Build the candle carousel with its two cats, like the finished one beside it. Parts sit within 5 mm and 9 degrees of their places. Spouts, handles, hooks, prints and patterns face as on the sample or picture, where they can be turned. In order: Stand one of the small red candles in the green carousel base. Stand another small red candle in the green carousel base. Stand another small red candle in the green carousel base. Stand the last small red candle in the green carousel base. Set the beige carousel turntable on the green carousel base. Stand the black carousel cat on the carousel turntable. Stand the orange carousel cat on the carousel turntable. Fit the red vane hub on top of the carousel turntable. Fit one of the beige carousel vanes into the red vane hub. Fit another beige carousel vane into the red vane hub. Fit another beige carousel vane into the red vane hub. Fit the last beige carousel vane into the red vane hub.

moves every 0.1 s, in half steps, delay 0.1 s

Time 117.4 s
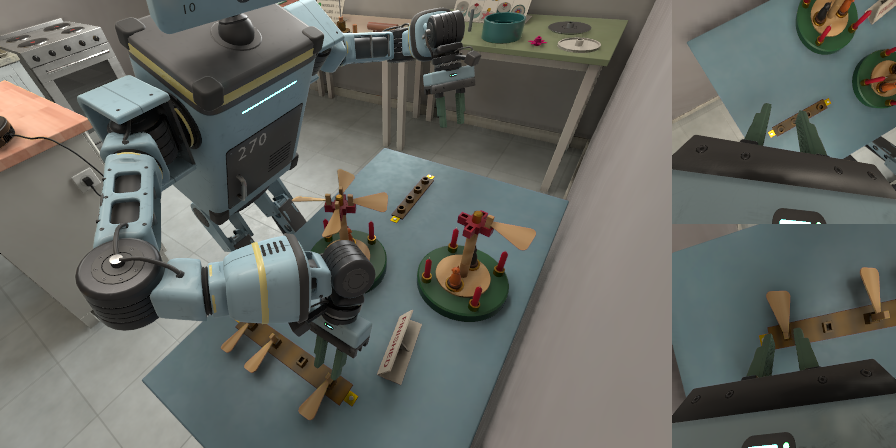C544 R480659318475591466419500559028e420589320 L562619453509591460403500477036e542597545

R500502500
hold
hold
R498510499
R498522499
R497528496502500501500
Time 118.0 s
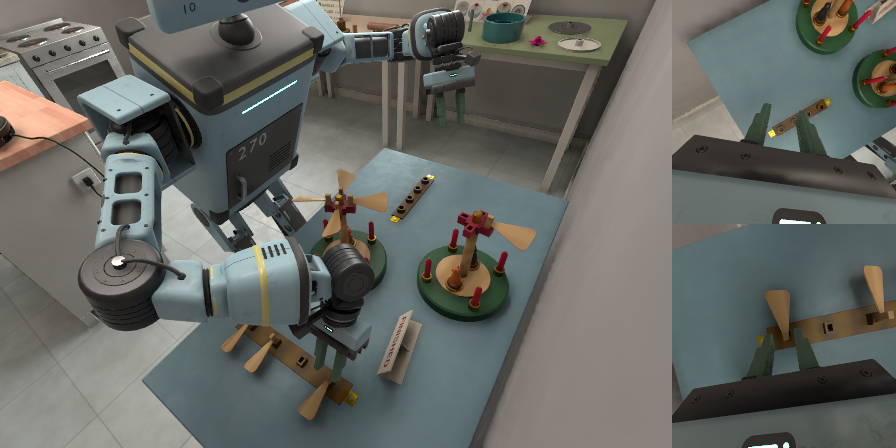C544 R479660318475591466419500559028e420590320 L562619453509591460403500477036e542597545

R498526495
R497522496
R498516499
R500508500
hold
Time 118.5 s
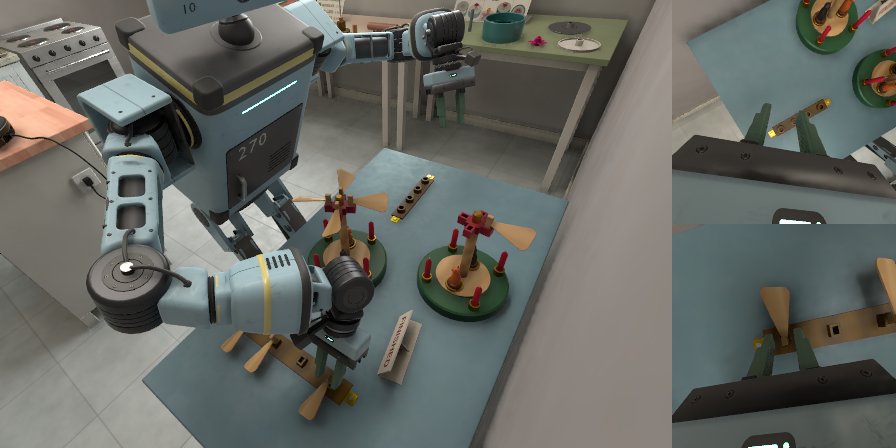C544 R479667317475591466419499559028e420593321 L562619453509591460403500477036e542597545

hold
R500500500500500500472
hold
hold
hold
hold
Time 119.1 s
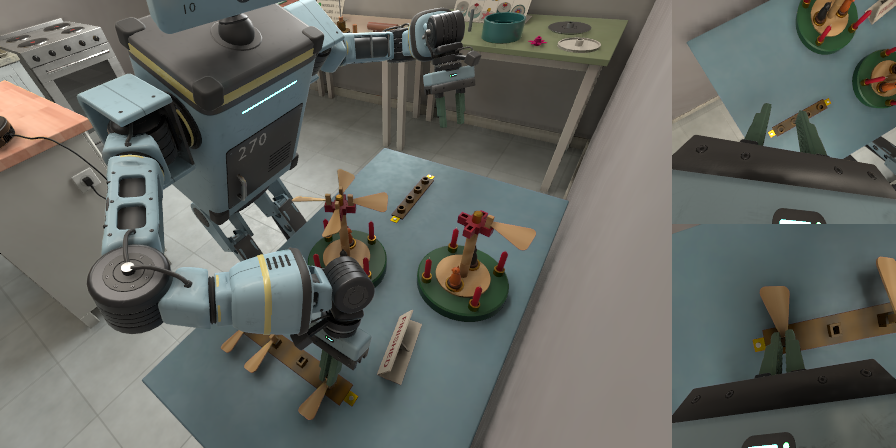C544 R479667317475591466419499559006e420594321 L562619453509591460403500477036e542597545

hold
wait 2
R500484500
R500466500e496478495
R505452503501494498500
R511448508500486500500
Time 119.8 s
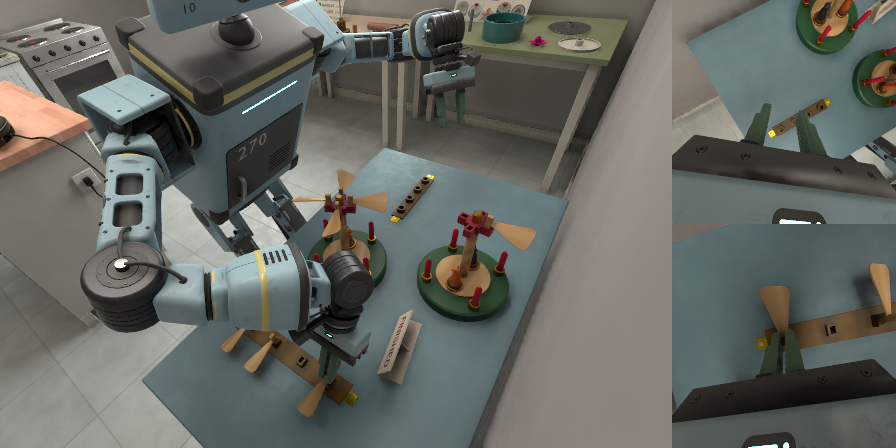C544 R479663317475591466419500559006e420591320 L562619453509591460403500477036e542597545

R522450514499476502500
R533456519500468500500
R536462521500464500500
R536466521498464499500
R536468521498464499500
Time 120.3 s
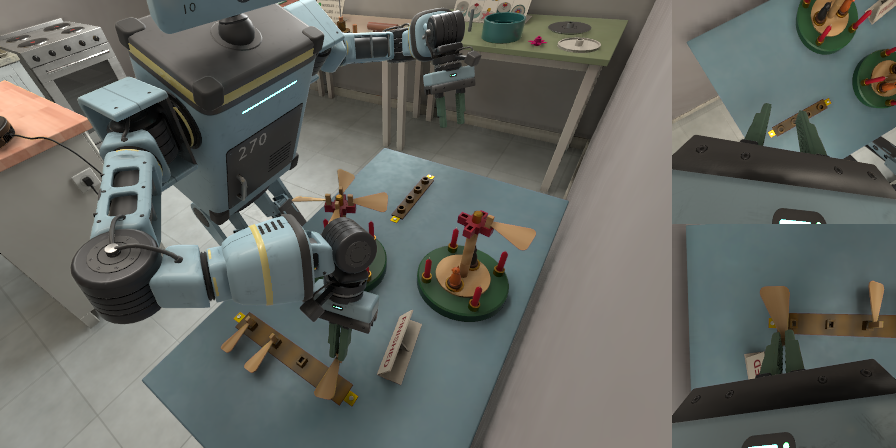C544 R486650322486591460406500534006e422585320 L562619453509591460403500477036e542597545

R536470521500462500500
R535472523500462500500e512478504
R535470523498464499500
R535470523498464499500
R535472523500464500500
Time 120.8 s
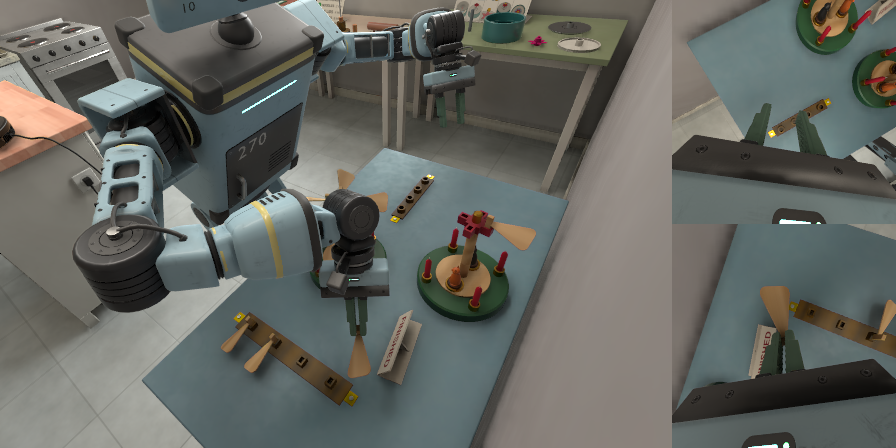C544 R496641328501590457400500499006e425580321 L562619453509591460403500477036e542597545

R535470523500464500500
R537472524500462500500
R537472524498462499500
R536472526498464499500
R536472526500464500500
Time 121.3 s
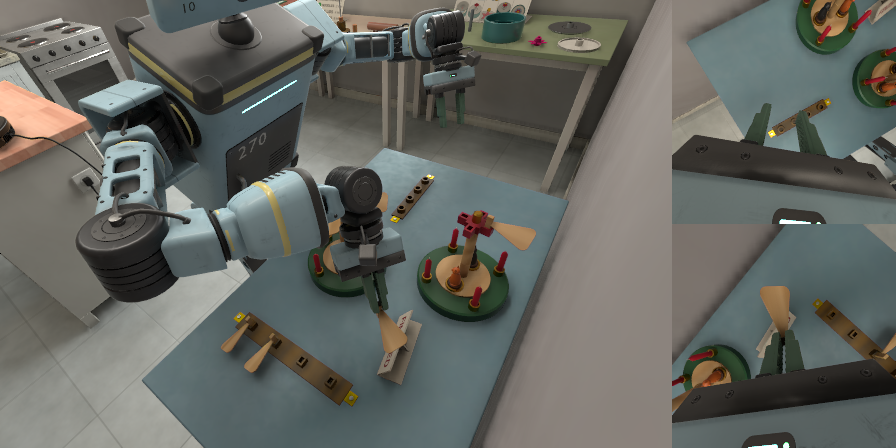C544 R506634335516590459407500464006e428576323 L562619453509591460403500477036e542597545

R537472524500464500500
R536474526501462498500e511482506
R537474528501462498500
R536474526498464499500
R538474527498464499500
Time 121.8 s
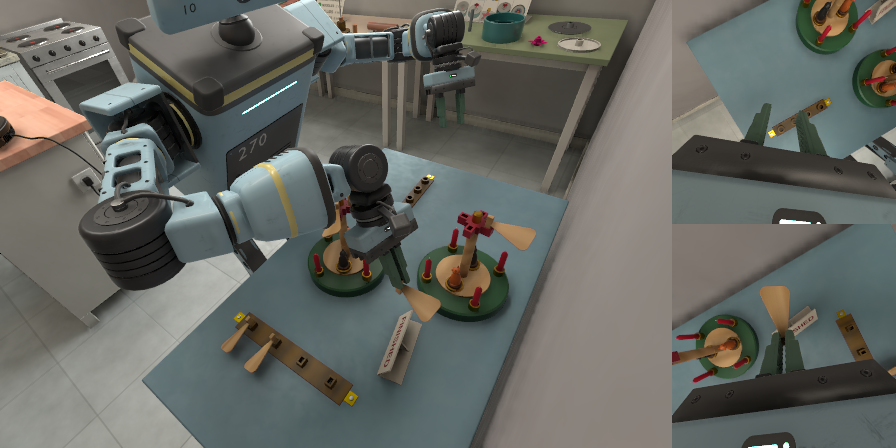C544 R515627341528590466423501437006e431572324 L562619453509591460403500477036e542598545

R537476528501464498500
R537476528501464498500
R537476528500462500500
R534476527498464499500
R521486516501480498500
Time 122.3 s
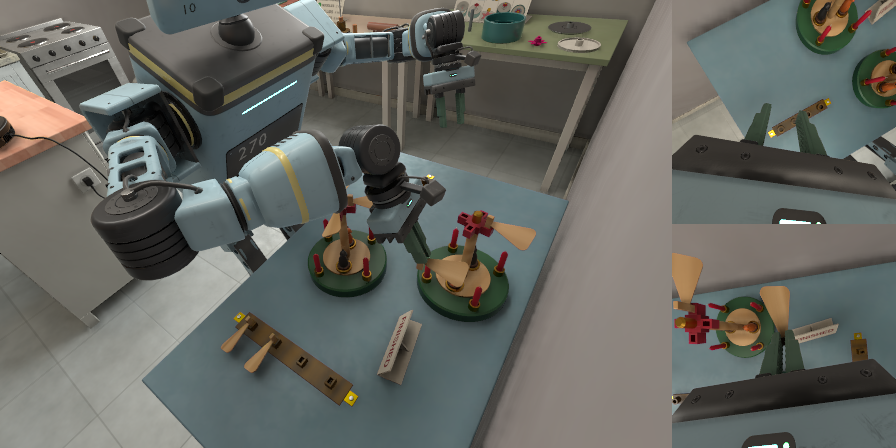C544 R526619350540589479452500412006e435570326 L562619453509591460403500477036e542597545

R506496505501494498500
hold
hold
R516490513500484500500
R532480526500468500500
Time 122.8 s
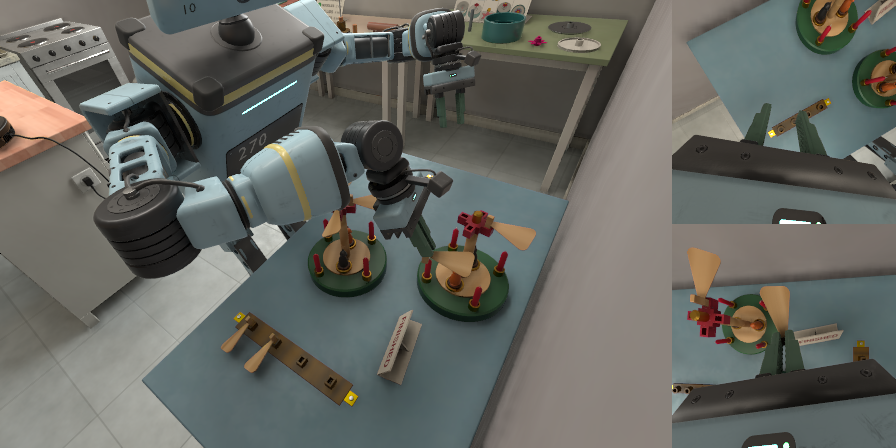C544 R528618351542589482459501409006e436570326 L562619453509591460403500478036e542598545

R539476529500464500500
R537478528500464500500
R536478530498462499500e519490515
R534478529499462497500
R534476529501464498500
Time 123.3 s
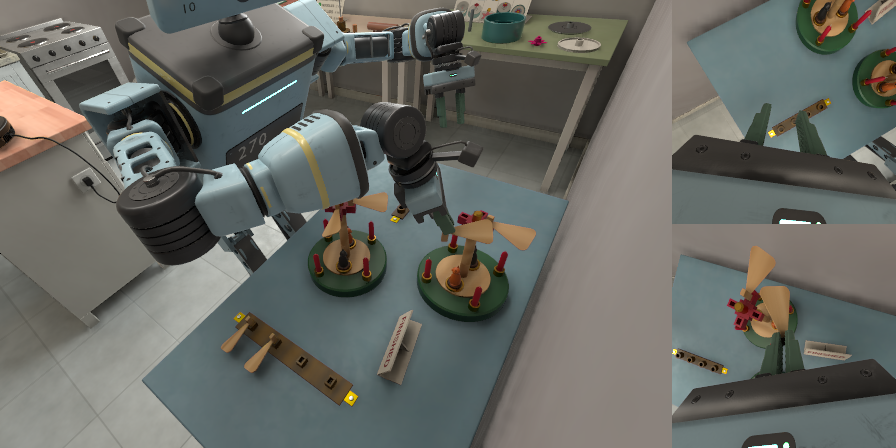C544 R539612360546589497493500400006e442569330 L562619453510591460403500477036e542597545

R533480531500464500500
R534478529500464500500
R534480529501464498500
R534480529501462498500
R532482530499462497500
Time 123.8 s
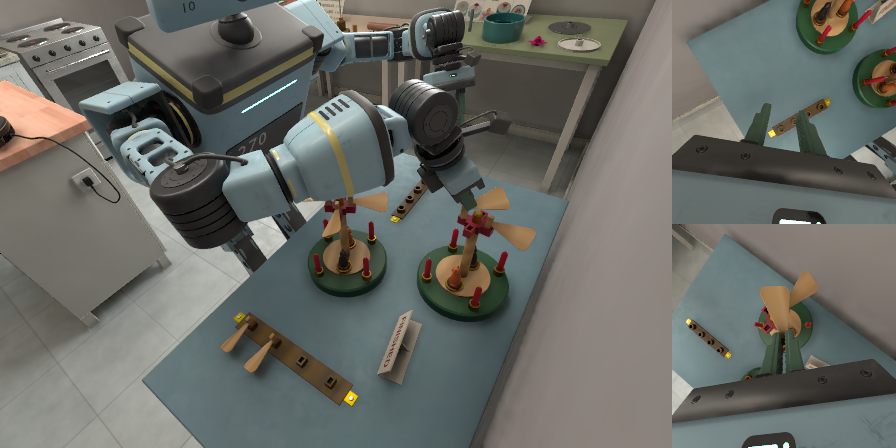C544 R548606368544589514528501404006e450569336 L562619453509591460403500477036e541597545

R532484530498464499500
R533486528500464500500
R531492527500462500500
R527502526499464497500
R522522523499466497500
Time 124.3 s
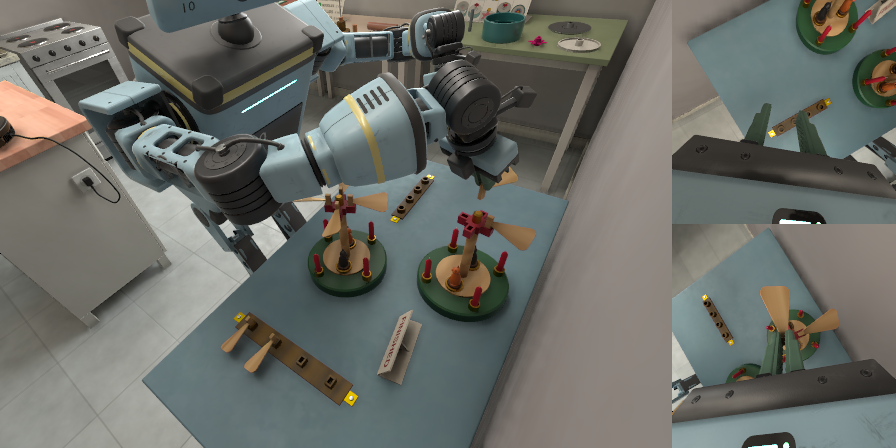C544 R557602376537588528560500420006e460569346 L562619453509591460403500477036e542597545

R518540518500470500500
R512544511500482500500
R505536503500492500500
R500524500
R498512499
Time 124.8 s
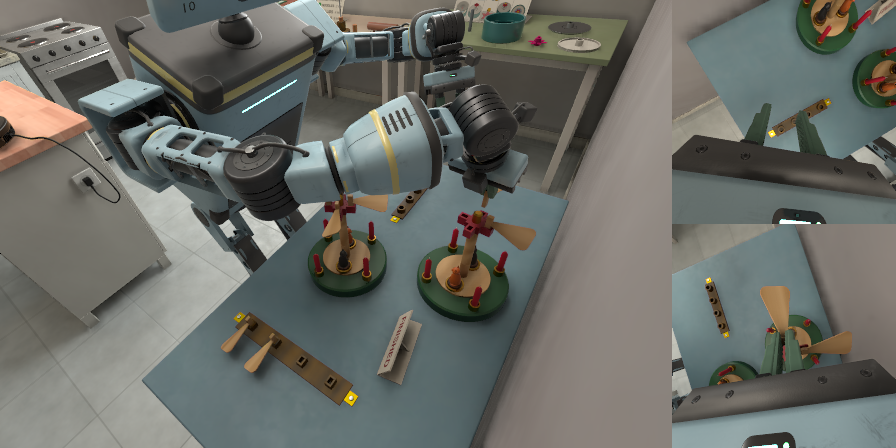C544 R560612379532588535574500432006e466575353 L562619453509591460403500478036e542597545

R500506500
hold
hold
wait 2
R500506500
R501514498497500501500
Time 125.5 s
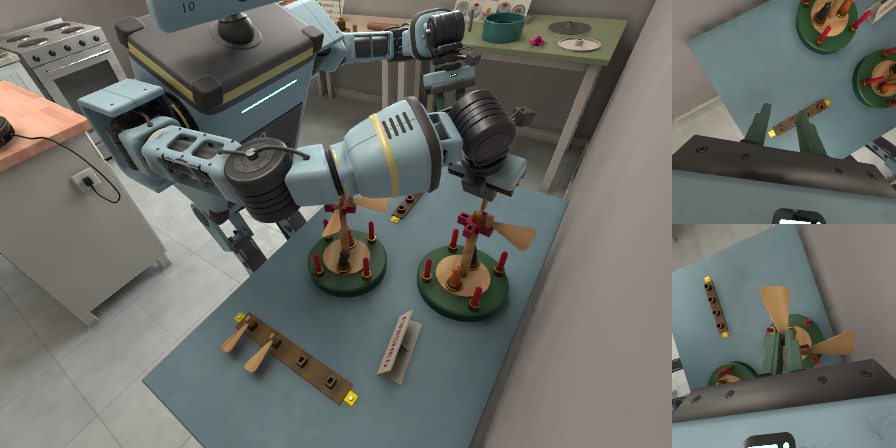C544 R560613379532588535574500432006e466576353 L562619453509591460403500477036e541597545

R501516498
R500512500
R500510500
R500510500
R500512500
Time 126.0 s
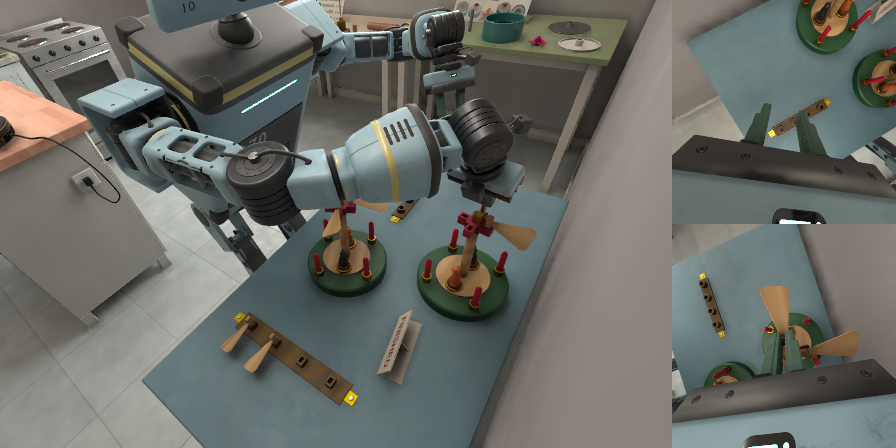C544 R560616379532589534574500432006e466577353 L562619453509591460403500477036e541597545

R500514500
hold
hold
hold
R500512500496500503500
R500518500495500504500
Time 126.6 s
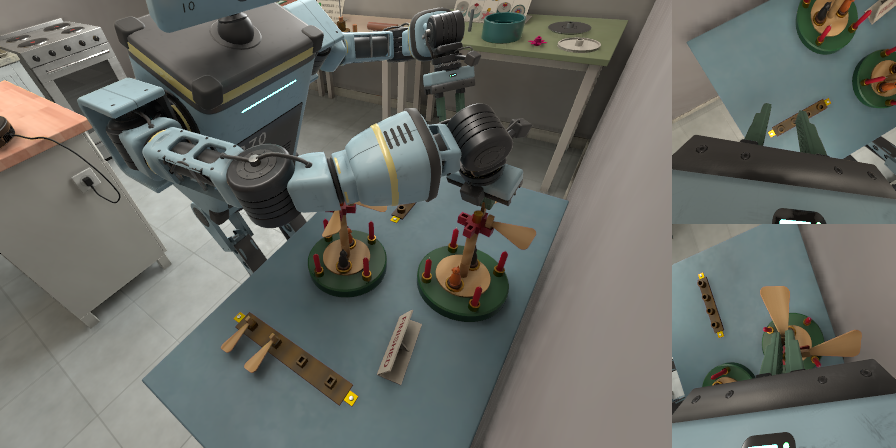C544 R560618379532589534574500432006e466578353 L562619453509591460403500477036e541597545

R500524500495500506500
R500528500495500506500
R500526500
R499528497
hold
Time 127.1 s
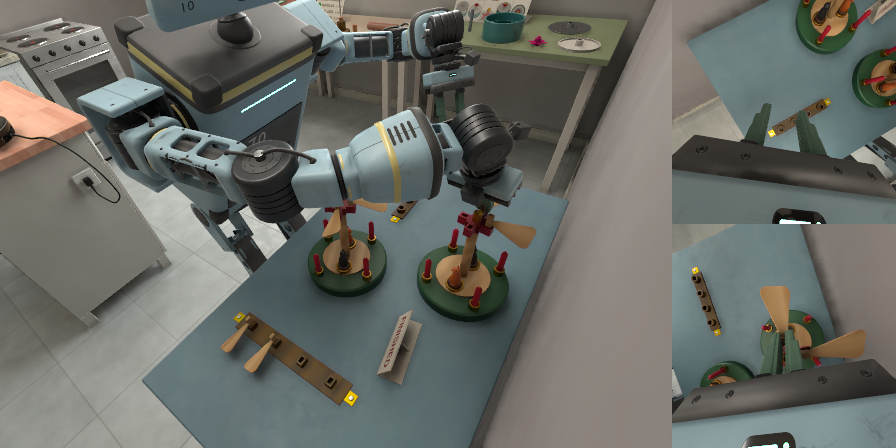C544 R560620379530590531574499432006e468578355 L562619453510591460403500477036e541597545

hold
R497510496510500494500
R497494494516500486500
R499494497507500495500
R503498504495500506500
R503500506491500509500
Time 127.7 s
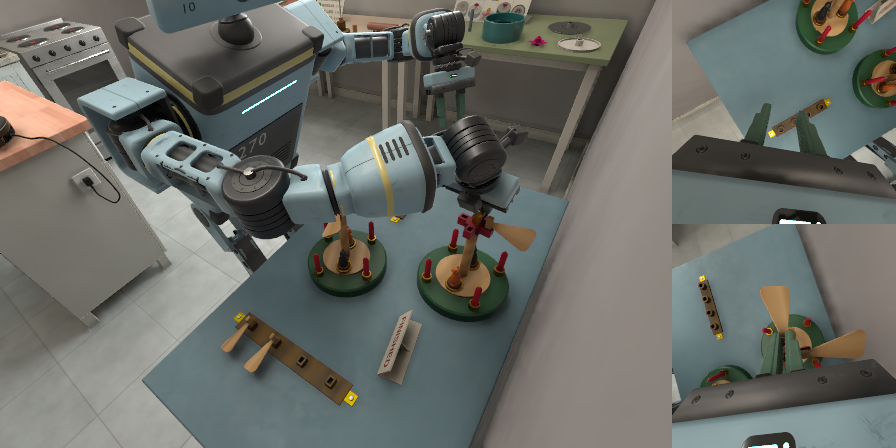C544 R560620378535586537574500432006e465580350 L562619453509591460403500478036e542597545

hold
hold
hold
hold
hold
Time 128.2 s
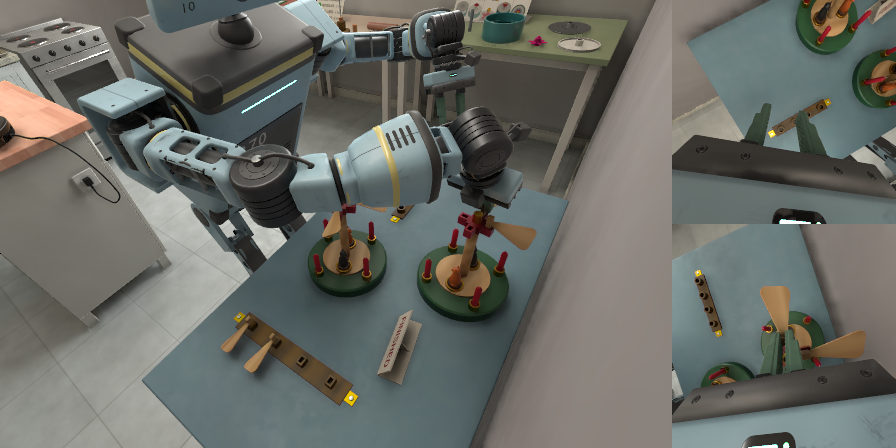C544 R560620379531589533574500432006e467579353 L562619453509591460403500478036e542597545

R499500502
R499500502
hold
hold
R499500502500500500522
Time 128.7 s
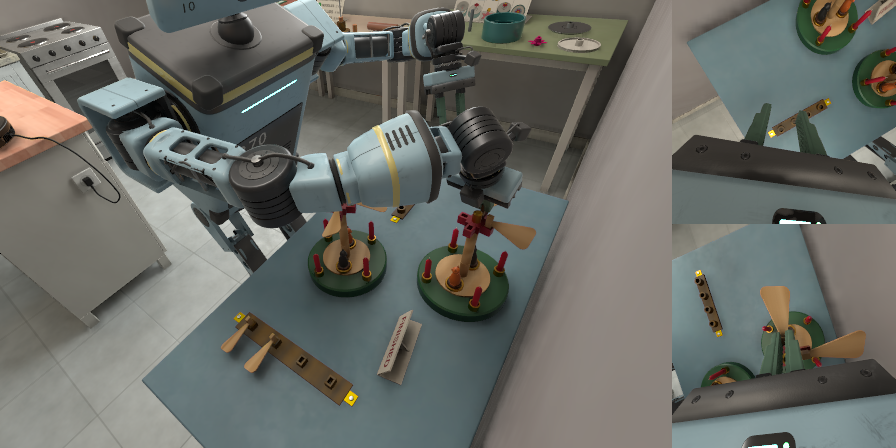C544 R560620379531589533574500432006e467579353 L562619453509591460403500477036e541597545

hold
R500500500
hold
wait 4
R499500497
hold
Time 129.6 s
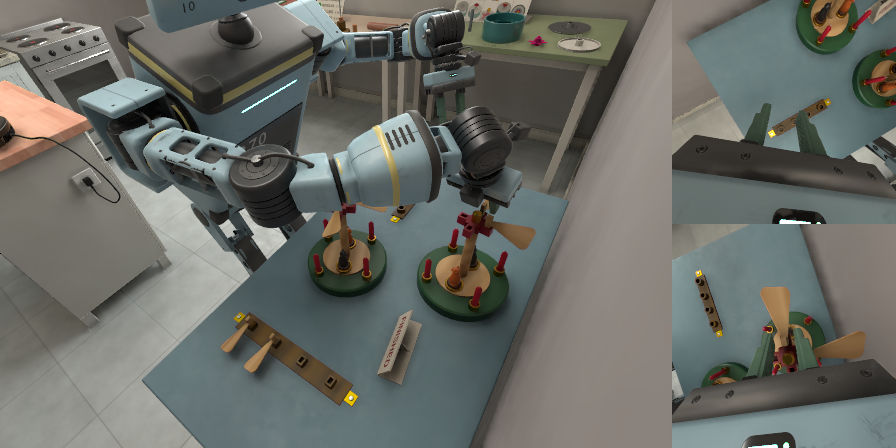C544 R560620379531589533574500432028e467579353 L562619453509591460403500477036e541597545

hold
hold
R498484499
R494466495
R477450488
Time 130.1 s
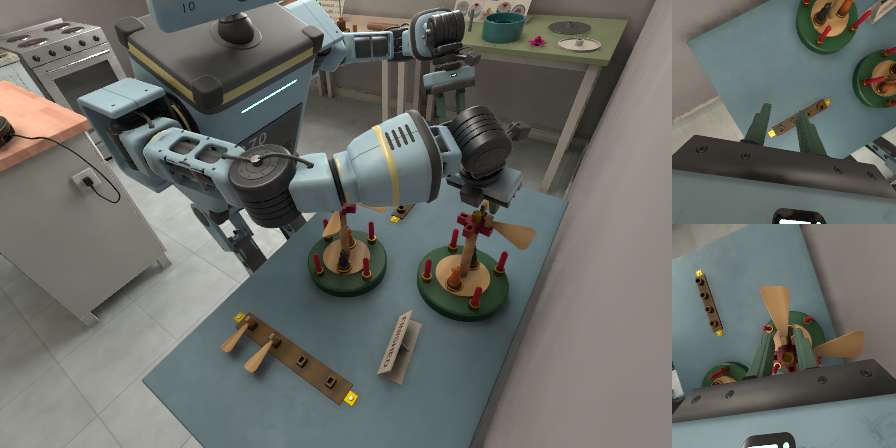C544 R560618379531589533574500432028e467578353 L562619453509591460403500477036e541597545

R458446480
R432468474500498500500
R413496468
R405514466500496500500
R404518468
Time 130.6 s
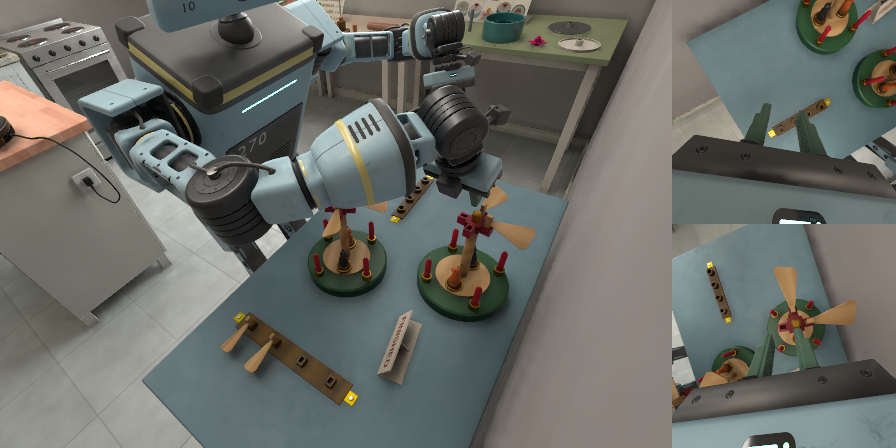C544 R546609373531589533574499433028e454575339 L562619453509591460403500478036e541597545

R404524468501496503500
R404526468
R406528469501496503500e415512456
R407532467
R408534468499498502500
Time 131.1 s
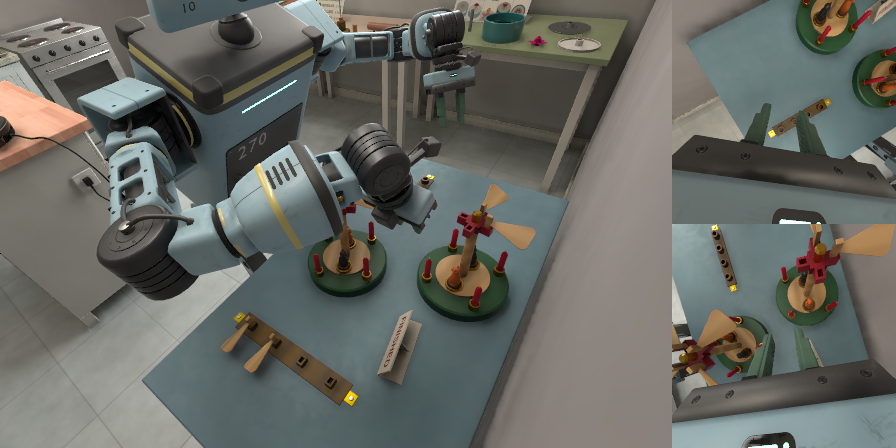C544 R519615364529589534576499435028e430579323 L562619453509591459403500478036e542597545

R408536468499496502500
R410540469
R410542469499496502500
R410544469
R412546470501498503500
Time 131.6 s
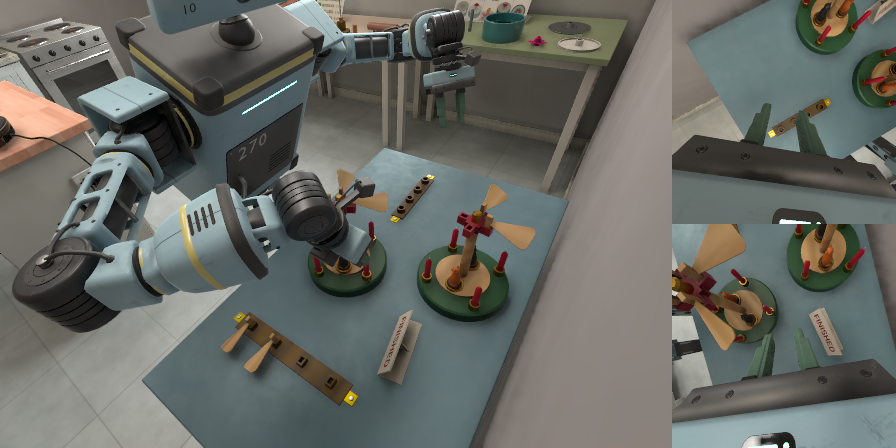C544 R497624356528590534578499437028e405585317 L562619453509591459403500478036e542597545

R414548471501496503500
R416550472499496502500e409500509
R416552470
R416552470499498502500
R416554472499496502500
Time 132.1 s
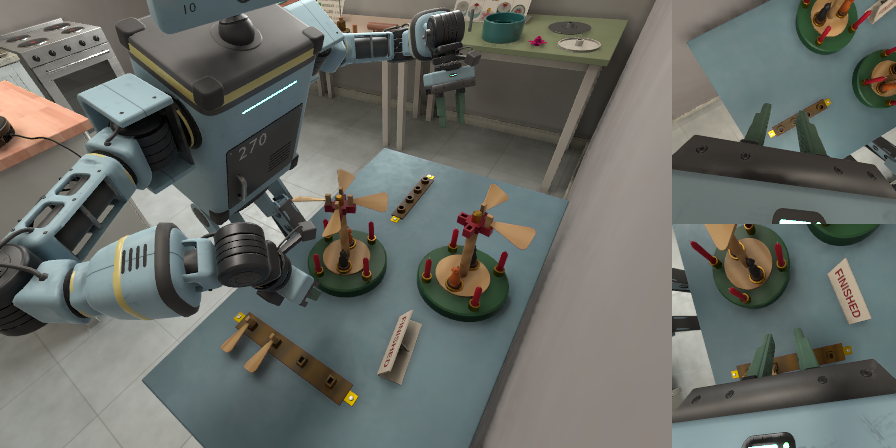C544 R471639347526590534579500439028e379586319 L562619453509591459403500478036e542597545

R420556472
R431560477500498500500
R444560482499498502500
R467548490499498502500
R488534498
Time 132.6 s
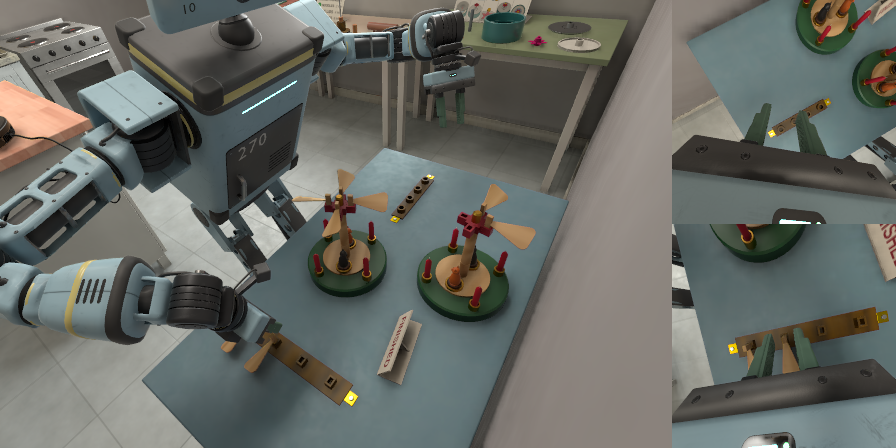C544 R451655340525591534581500441028e362586325 L562619453509591460403500478036e542597545

R497520501
R500510500
hold
hold
hold
R504510502
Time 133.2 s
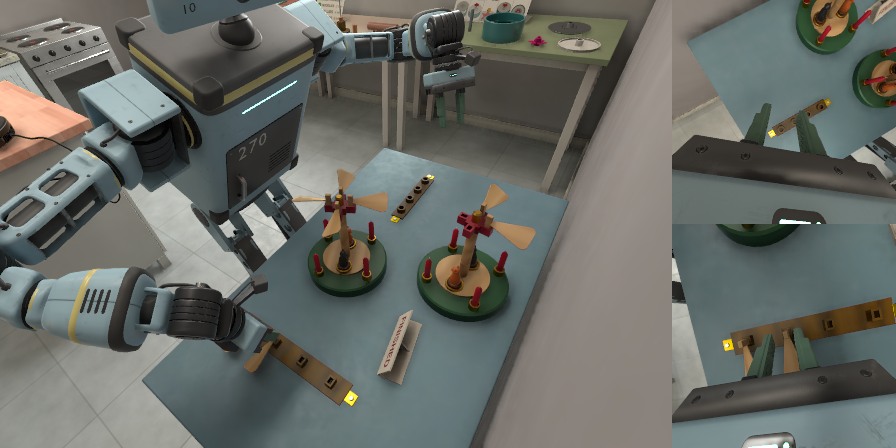C544 R449660340525591534581500441028e362587325 L562619453509591460403500477036e542597545

R504520505
R504524505
R504524502
R503522504
R501516503
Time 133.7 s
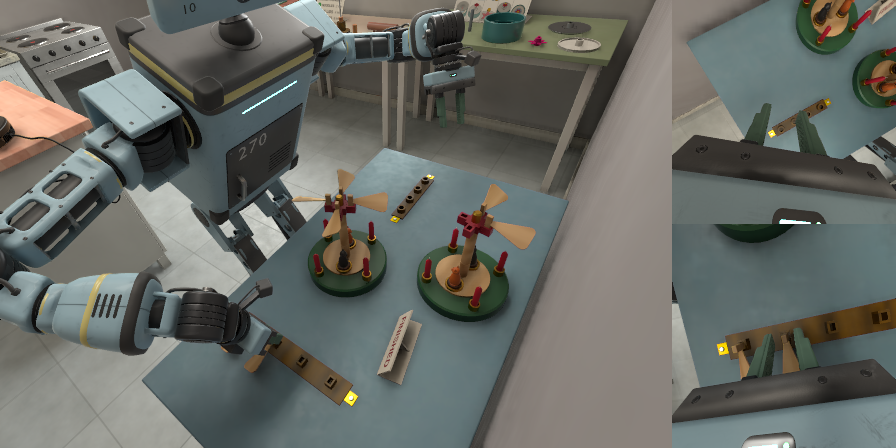C544 R450665341524591534581500441028e364589324 L562619453509591460403500477036e542597545

R502508501
hold
hold
hold
R500500500500500500472
hold
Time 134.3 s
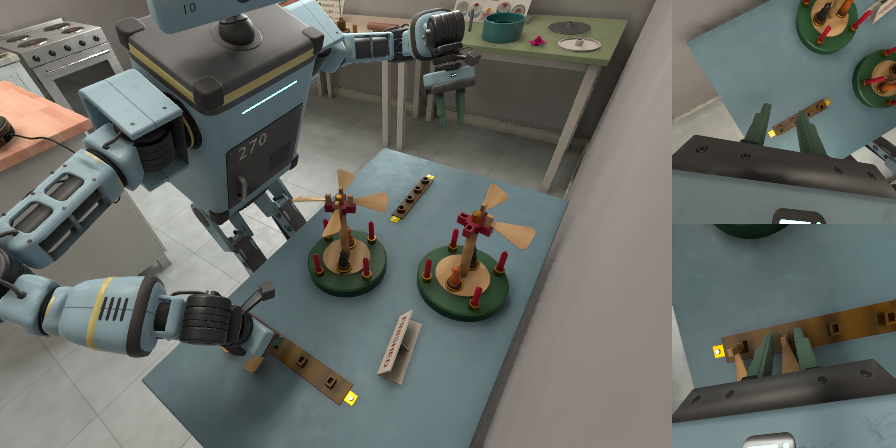C544 R450667341525591534581500441028e364589324 L562619453509591460403500478036e542597545

hold
hold
hold
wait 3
R498484499
R500466500
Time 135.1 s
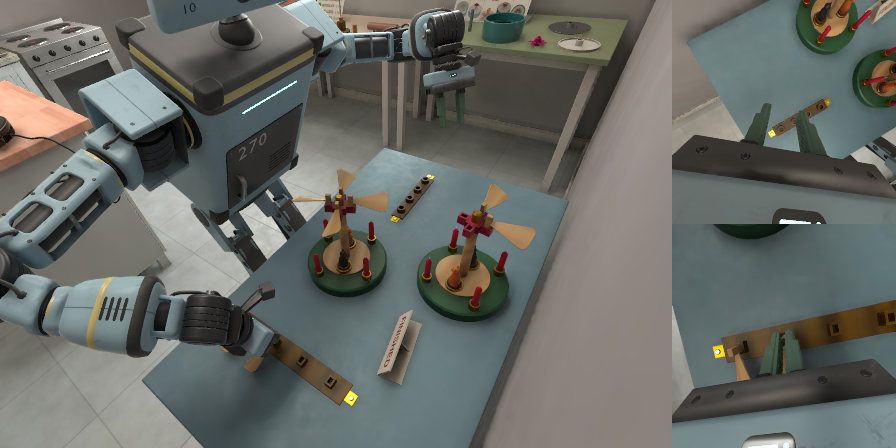C544 R450667341525591534581500441006e364589324 L562619453509591460403500477036e542597545

R508452502
R520442506
R541436512500502500500
R564432520e549496480
R578434523499502502500
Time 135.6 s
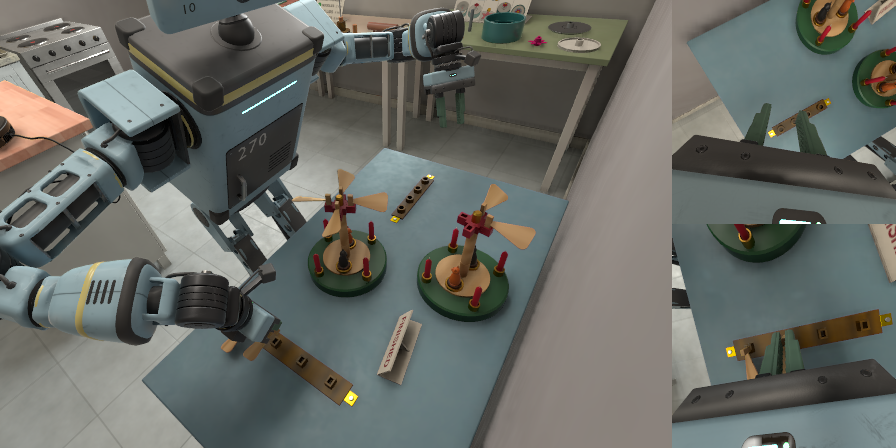C544 R455653342525591534581500441006e365587323 L562619453509591460403500477036e542597545

R583436523499504502500
R584440526
R586440525498504499500
R586442525
R586446525497504501500e598482495
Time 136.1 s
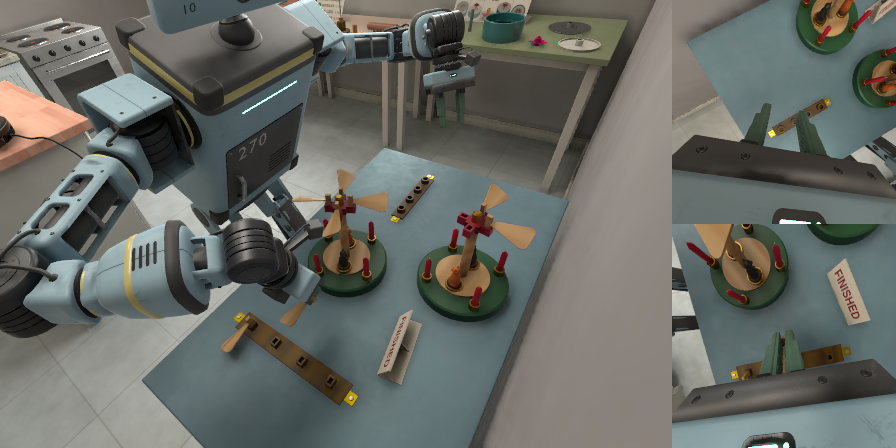C544 R477636349525591532579500439006e387587318 L562619453509591460403500477036e542597545

R590448527
R590450527500502500500
R590452527500504500500
R593454526
R594460527498502499500
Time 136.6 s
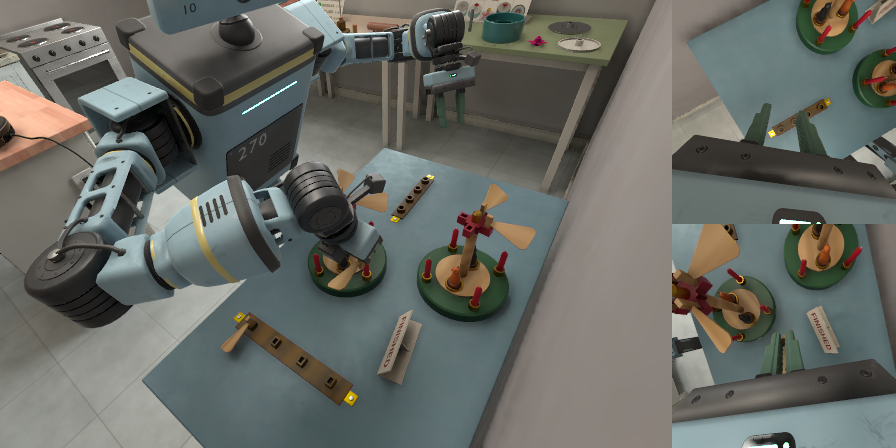C544 R502622356525592531577501436006e414582318 L562619453509591460403500477036e542598545

R594462527497504501500
R596464528
R596470528498504499500e589470549
R598474529498504499500
R598476529
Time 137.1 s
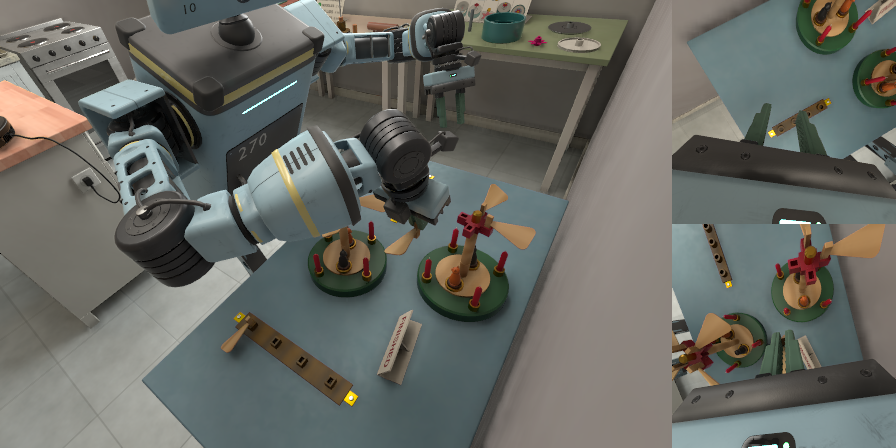C544 R528612364525593529575501434006e441576329 L562619453509591460403500477036e542597545

R593488526498502499500
R583500523498504499500
R553514514
R526524507498500499500
R508522497
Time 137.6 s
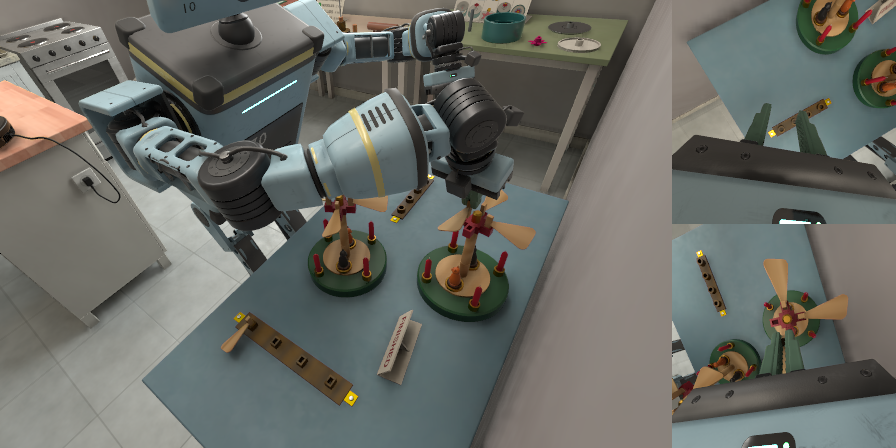C544 R550609371525593527574500432006e461572346 L562619453509591460403500477036e542597545

R501512498
R501506498
hold
hold
hold
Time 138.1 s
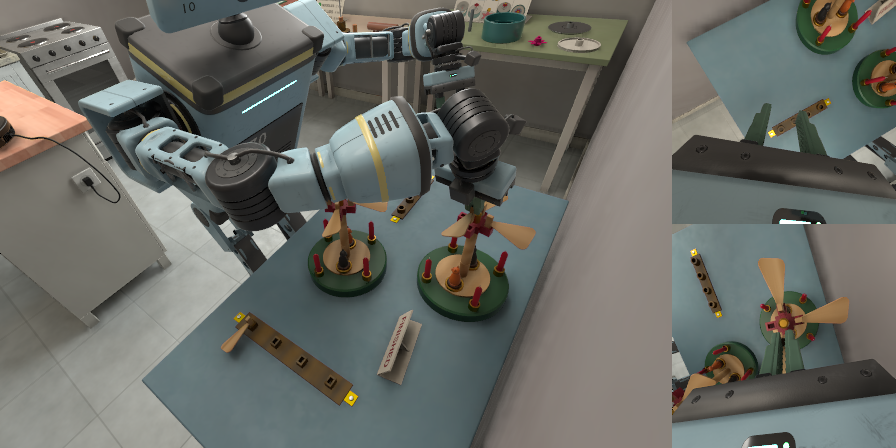C544 R552613371525593527574500433006e462574347 L562619453509591460403500477036e542597545

hold
R500508500
R501516498500502500500
R499516497
R498512499
R500510500
R500512500
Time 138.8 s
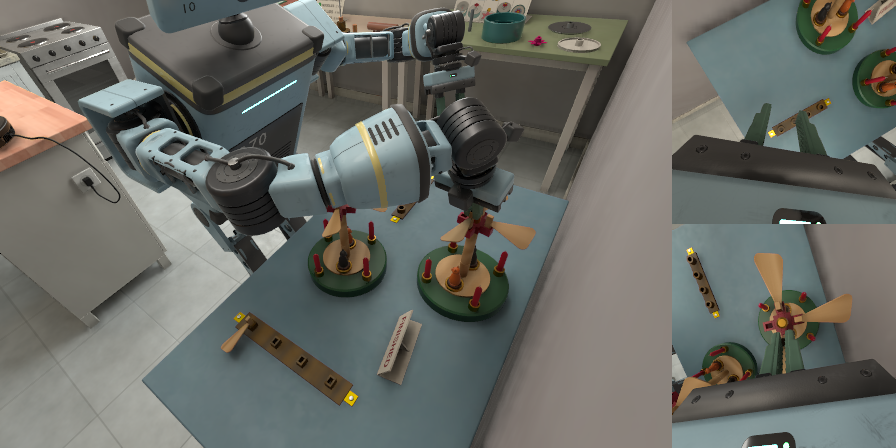C544 R552616370525593527573500432006e462575347 L562619453509591460403500477036e542597545

R500512500
R500514500
hold
hold
hold
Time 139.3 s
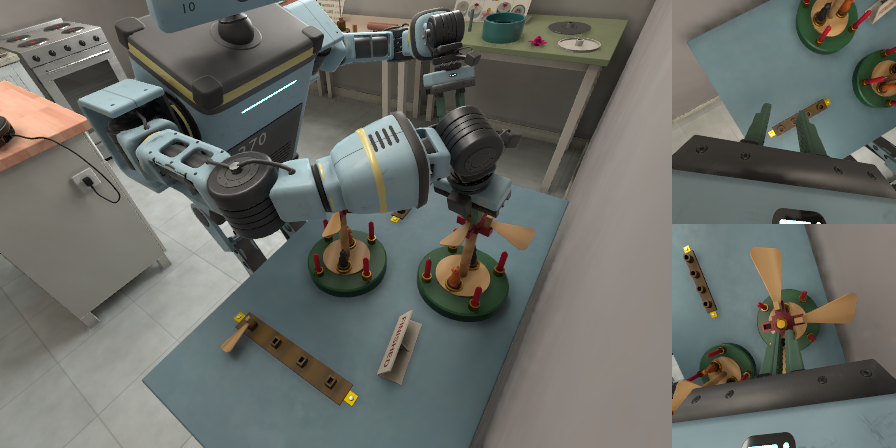C544 R552618370525593527573500432006e461577346 L562619453509591460403500477036e542597545

R500510500503500499500
R500516500504500497500
R498522499505500496500
R498524499505500496500
R498526499
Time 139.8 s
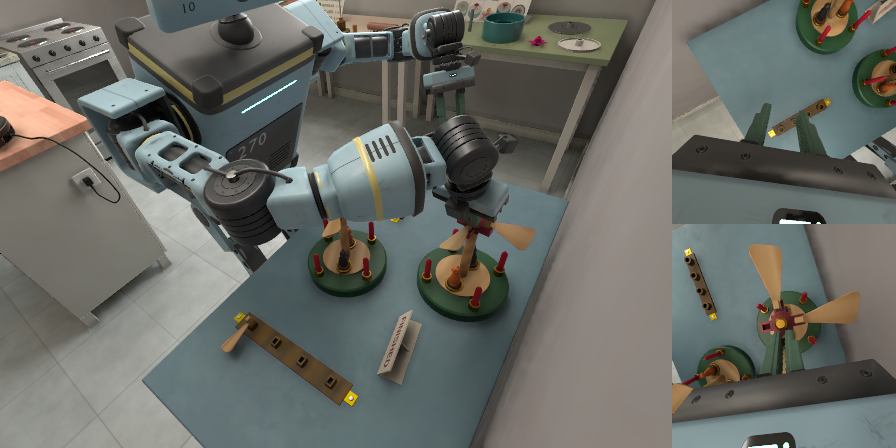C544 R552620370528591529573499432006e460579345 L562619453509591460403500478036e542597545

R500528500
R502530501
hold
R500530500
hold
R500526500
R503512504488500514500
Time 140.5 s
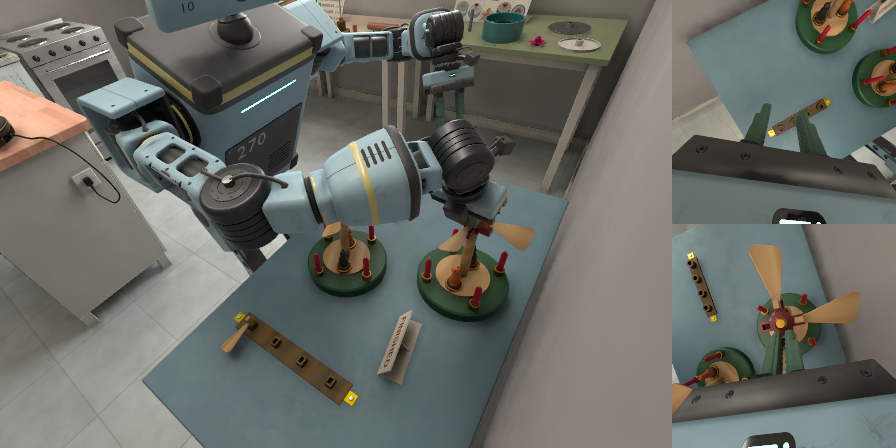C544 R551620370530590531573499432006e459580344 L562619453509591460403500477036e542597545

R504496505480500521500
R504494505489500512500
R500498500504500497500
hold
R496500498504500497500
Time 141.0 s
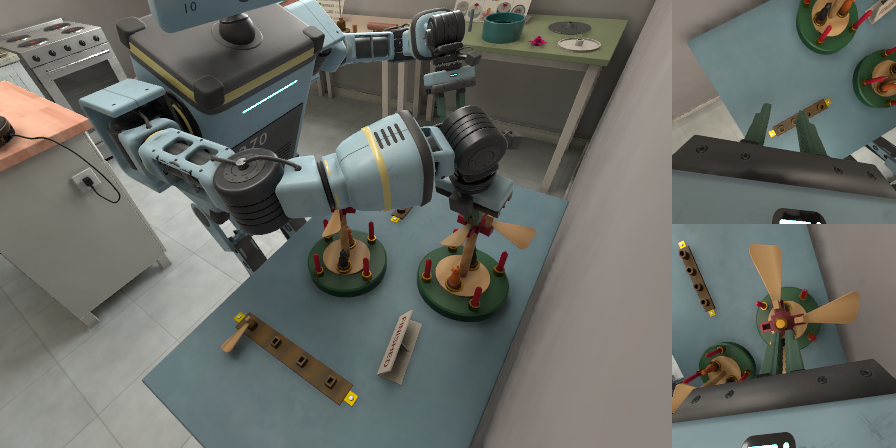C544 R552620370524594525573500432006e463577348 L562619453509591459403500478036e542597545

hold
hold
hold
hold
R501500498500500500522
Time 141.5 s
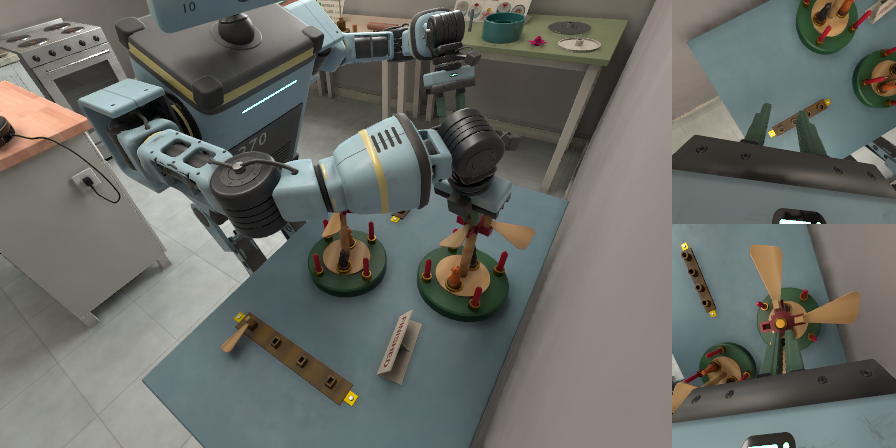C544 R552620371524594526573500432006e462577347 L562619453509591460403500477036e542597545

hold
hold
hold
hold
hold
R498482499
